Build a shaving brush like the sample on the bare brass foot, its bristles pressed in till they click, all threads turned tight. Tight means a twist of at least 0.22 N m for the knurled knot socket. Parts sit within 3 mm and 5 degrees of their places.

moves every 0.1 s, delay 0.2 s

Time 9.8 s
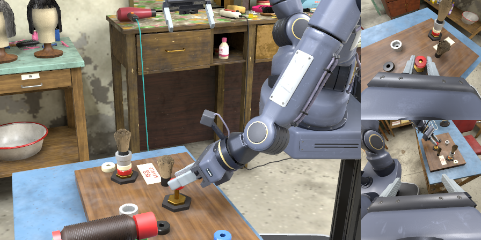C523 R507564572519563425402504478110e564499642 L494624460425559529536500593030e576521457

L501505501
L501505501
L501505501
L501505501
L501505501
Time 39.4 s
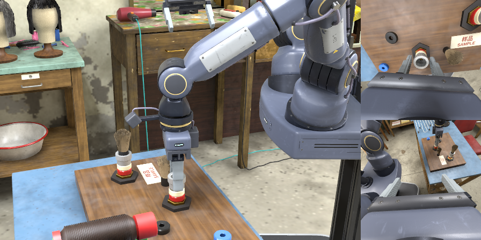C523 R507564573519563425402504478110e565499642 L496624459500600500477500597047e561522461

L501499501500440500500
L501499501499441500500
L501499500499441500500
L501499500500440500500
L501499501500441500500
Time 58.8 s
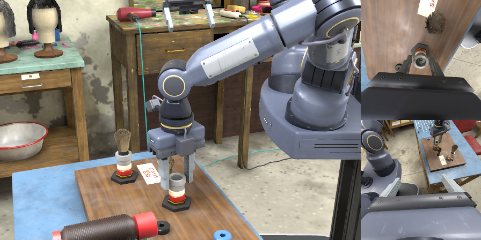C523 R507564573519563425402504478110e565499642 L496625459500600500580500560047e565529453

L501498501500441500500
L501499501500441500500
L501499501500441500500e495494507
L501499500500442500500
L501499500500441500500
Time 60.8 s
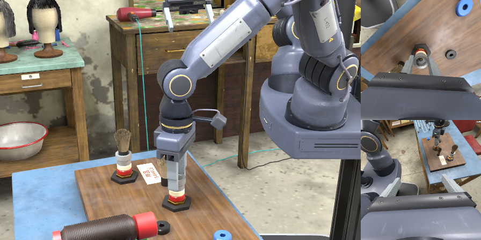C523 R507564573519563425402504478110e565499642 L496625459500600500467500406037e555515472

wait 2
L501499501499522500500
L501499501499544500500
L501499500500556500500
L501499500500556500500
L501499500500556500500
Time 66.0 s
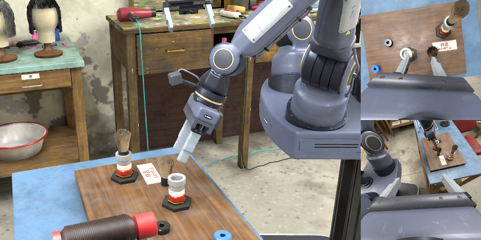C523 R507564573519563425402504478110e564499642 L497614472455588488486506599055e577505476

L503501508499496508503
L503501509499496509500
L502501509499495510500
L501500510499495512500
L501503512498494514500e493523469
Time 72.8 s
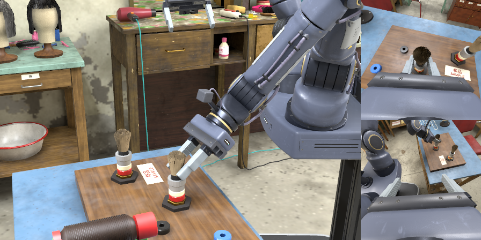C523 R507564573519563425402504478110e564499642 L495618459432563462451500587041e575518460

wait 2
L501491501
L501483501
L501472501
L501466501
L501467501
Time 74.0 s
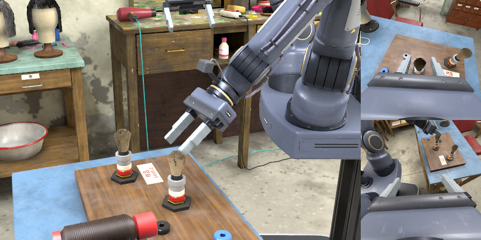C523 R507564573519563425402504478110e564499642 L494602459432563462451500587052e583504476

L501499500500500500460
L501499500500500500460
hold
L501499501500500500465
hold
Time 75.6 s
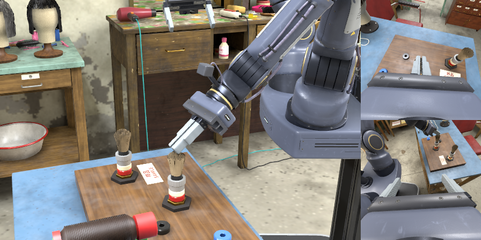C523 R507563573519563425402504478110e564499642 L494604459431561461451501587004e581506473

L504520501
L504520500
hold
hold
L504509500
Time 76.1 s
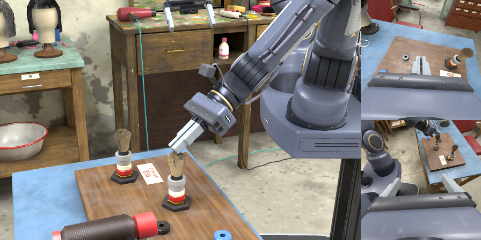C523 R507564573519563424402504478110e564499642 L494604459429559460451501587004e581507471

L506497501504500495520
L513483505
L523470512501500499540
L539472522500500500540
L547483526500500499540
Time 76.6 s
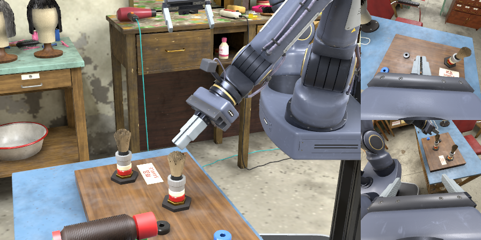C523 R506564572519563425402504478110e564499642 L497600460432562462451500587004e584503478

L544491524501500499540e531488556
L536493519501500500540e534496537
L523495512500500500540e526500519
L513497506500500500540e516501510
L505499502500500500527e506501503
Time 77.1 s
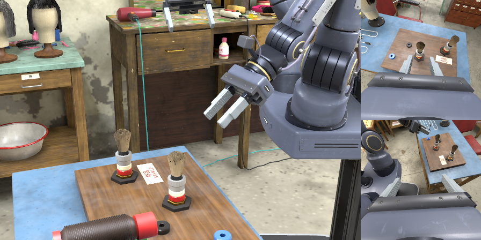C523 R507563573519563425402504478110e564499642 L517592471432563462451500587050e599493509

Le502500501
hold
L501500500
hold
hold
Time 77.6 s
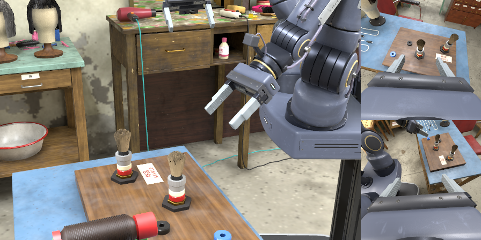C523 R507563573519563425402504478110e564499642 L518592472432563462451500587084e603493512

hold
hold
hold
hold
hold
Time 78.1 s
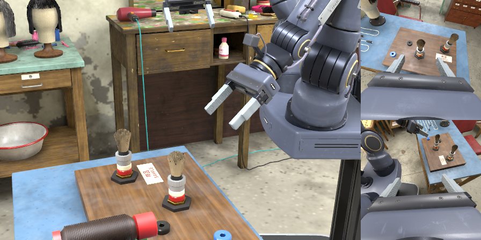C523 R507563573519563425402504478110e564499642 L518592472432563462451500587085e603493511

done
